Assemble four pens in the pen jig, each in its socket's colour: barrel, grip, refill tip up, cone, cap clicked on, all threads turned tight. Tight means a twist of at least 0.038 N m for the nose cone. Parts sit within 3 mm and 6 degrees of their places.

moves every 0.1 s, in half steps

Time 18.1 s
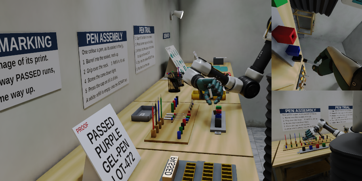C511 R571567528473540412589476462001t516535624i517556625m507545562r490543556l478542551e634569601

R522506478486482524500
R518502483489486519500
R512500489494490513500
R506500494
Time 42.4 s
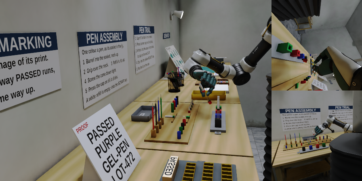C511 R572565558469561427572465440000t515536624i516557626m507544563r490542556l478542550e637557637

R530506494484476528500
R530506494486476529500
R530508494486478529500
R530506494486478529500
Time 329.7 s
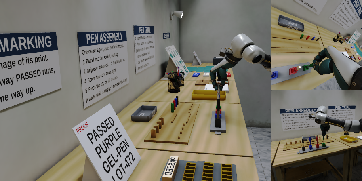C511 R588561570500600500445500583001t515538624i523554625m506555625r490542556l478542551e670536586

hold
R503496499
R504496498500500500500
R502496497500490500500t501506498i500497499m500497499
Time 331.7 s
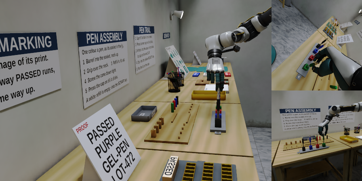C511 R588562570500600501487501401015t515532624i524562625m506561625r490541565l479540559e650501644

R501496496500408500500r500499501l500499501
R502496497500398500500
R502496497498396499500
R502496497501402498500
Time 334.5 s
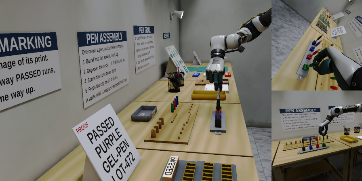C511 R588562570500600500453500412002t515538624i524555625m506555625r490540558l479540553e655501647

R502498497500584500500r500501498l500501499
R501498496500590500500
R499498497500600500500
R499498497502606501500r500501499l500501499
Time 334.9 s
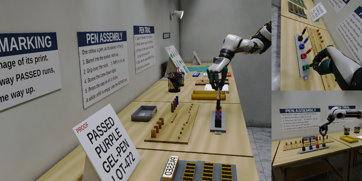C511 R589561570501600499410500456002t515538624i524555625m506555625r490541557l478540552e668519637

R499498497502610501500
R501498496503610499500
R502498497501612498500r499501499
R502500497501612498500
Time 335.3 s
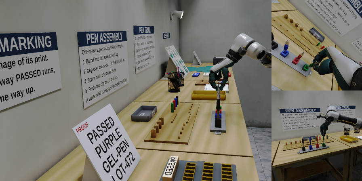C511 R589561570500600499405500532002t515538624i524555625m506555625r490542556l478541551e676536606

R499500497503608499500
R501498496503600499500
R502496497501568498500
R502496497501532498500
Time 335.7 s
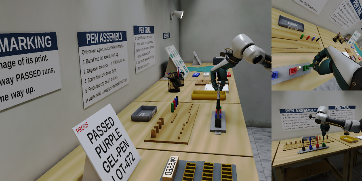C511 R588561570499600500445500583002t515538624i524555625m506555625r490543556l478541551e670536587

hold
hold
R503498499501470498500t501509497i499496498m499495498
R501498498500440500500t501504499i499498499m500498499
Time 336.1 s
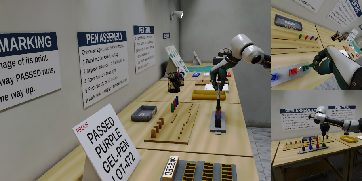C511 R588562570500600500442500581002t515538624i524555625m506554625r490543556l478541551e670536587

R503498499500414500500t500499500i500501500m500501500
R502496501500396500500t500497500i500503500m501503500
R502496501500388500500t499495500i500504500m500506500
R503496499500388500500t499495500i500505500m500508500r500500503l500500502
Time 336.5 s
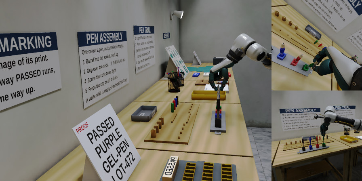C511 R588562570500600501407500536006t516535624i524557625m507556625r490543556l478541551e676536607

R502496497498388499500m500505500r500499503l500499503
R502496497498388499500t500499500r500498507l501497504
R502496497498392499500r500499504l501498505
R502496497498400499500l500500503
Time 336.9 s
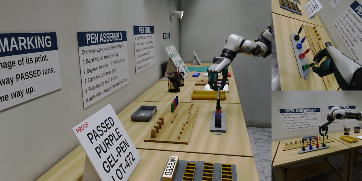C511 R589562570500600501414501450015t515532624i524562625m507562625r490541562l478539556e667518638

R501496496498410499500r500500502l501500503
R499496497498418499500r500500502
R499498497498424499500l501500502
R498498499498426499500r500500502
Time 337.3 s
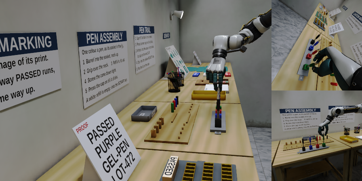C511 R589562570500600501457501410015t515532624i524562625m507562625r490541564l479539559e655501647

R498498499498424499500l500500501
R498496499498422499500
R501496498500412500500r500499501
R502496497500400500500
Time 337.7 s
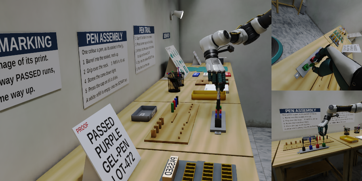C511 R588562570500600500504500400015t515532624i524562625m507562625r490541565l479539559e648505638

R503496495500394500500
R503496495501396498500
R502496497501426498500
R501496498501466498500
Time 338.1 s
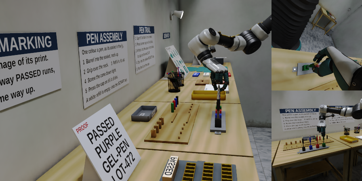C511 R588561569500600499571499430015t515532624i524562625m507562625r490540566l479539560e641514617

hold
hold
hold
hold
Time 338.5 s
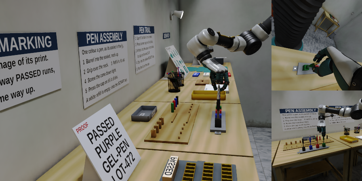C511 R588561570500600500574500432015t515532624i524562625m507562625r490540566l479539560e640514615

Rt500502500i500498500m500498500
R501498498500504500500t500505500i500495500m500496500
R503498499500506500500m500495500
R503498499502508501500t500504500i500495500m500495500
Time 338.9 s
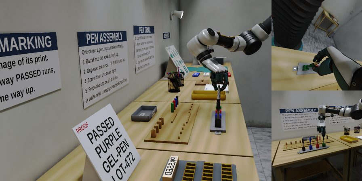C511 R588562570500600500572500431008t515535624i524558625m507559625r490540566l479539560e640514616

R503496499502508501500t500504500i500495500m500495500
R503496499500512500500t500499500i499494500m500495500
R503498499500532500500t500502499i499499499m500499499
R503498499499558502500t501507498i499498499m499499499r500500499l500500499
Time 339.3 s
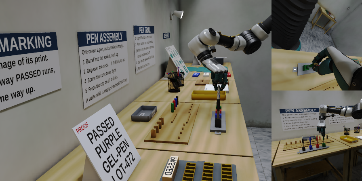C511 R588562570500600500563500422005t515534625i524554626m507555625r490540566l479539560e642513620

R502498501499582502500t502513496i499498498m499498498r500500497l501500497
R502496501500594500500t502513496i499496498m499496498
R503496499500594500500i499495498m500494497r500500497l501501497
R504496498499586502500t501510497i499494498r500500497l501501497
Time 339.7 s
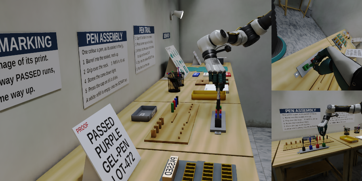C511 R588562570500600501507501400002t515539624i524555625m506556625r490540563l479539557e648504639

R502498497499580502500
R501498496499578502500r500500497l500500498
R501496496499576502500
R502496497499578502500r500501497l500500498
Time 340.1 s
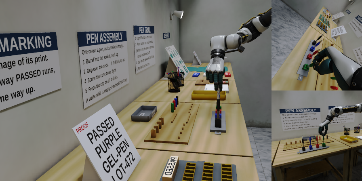C511 R588562570500600501453501412002t515538624i524554625m506555625r490540559l479540554e655501647

R502498497500584500500
R502498497500590500500
R499498497500600500500r500501499l500501499
R499498497502606501500
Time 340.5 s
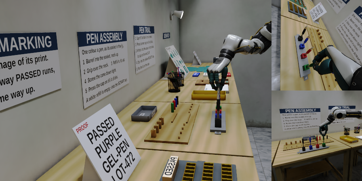C511 R589562570500600499410500456002t515538624i524554625m506555625r490541557l479540552e668519637

R499498497502610501500
R501498496503610499500r500501499l500501499
R501500496501612498500
R501500496501612498500
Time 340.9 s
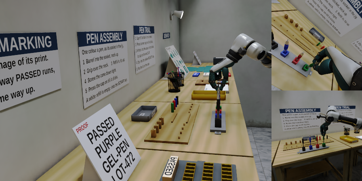C511 R588561570500600499405500532002t515538624i524554625m506555625r490542556l478541551e676536606

R501498498501608498500i498496499r499501499
R501498498501602498500
R502498497502568497500
R502498497502530497500
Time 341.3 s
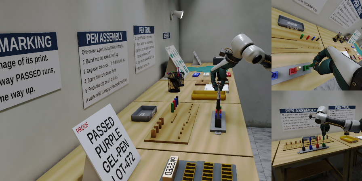C511 R588562570500600499445500584002t515538624i523555626m506555625r490543556l478542551e670536587

hold
hold
hold
R502496497500472500500t501506498i500497499m500497499
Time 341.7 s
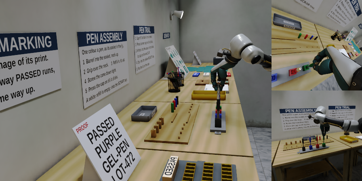C511 R588562570500600500448500585002t515538624i523555626m506555625r490543556l478542551e669536586

R501496498500440500500t500501500i500499500m500499500
R503498499500412500500t500498500i500502500m500502500
R503496502499396502500t499496500i500504500m500504500
R503496499499388502500t500495500i500507500m500506500r500499501l500499501
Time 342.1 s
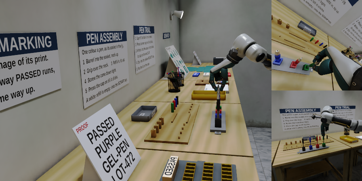C511 R588562570501600500411501545007t515536624i524557626m506557625r490543556l478542551e675537600

R501496498499388502500t500495500i500506500m500506500r501497503
R501496498500386500500t500498500i500503500m500503500r500498506l501498505
R502496497500388500500l501499503
R502496497498394499500r500500503l501499503
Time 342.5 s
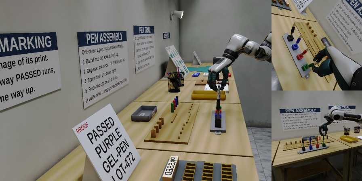C511 R588562570500600501403500477016t515532624i524562626m506562625r490540560l478540554e670524631

R502498497498398499500r500500502l501499504
R502496497498408499500r500500502
R501496496498418499500r500500502l500500503
R499496497498424499500r500500502
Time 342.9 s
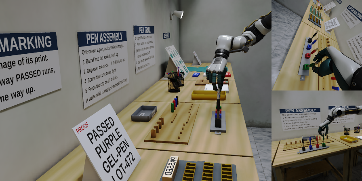C511 R589562570500600501446501416015t515532624i524562626m506562625r490540564l479539558e657504647

R497496498498424499500r500500502l500500501
R498496499498424499500r500500502
R498496499498422499500
R501496498500412500500
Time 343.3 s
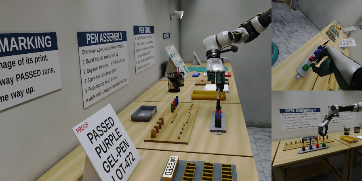C511 R589562570500600500490500401015t515532624i524562626m506562625r490540566l479539559e649502642

R502496497500400500500
R501496496500396500500
R501496496501398498500
R502496497501426498500
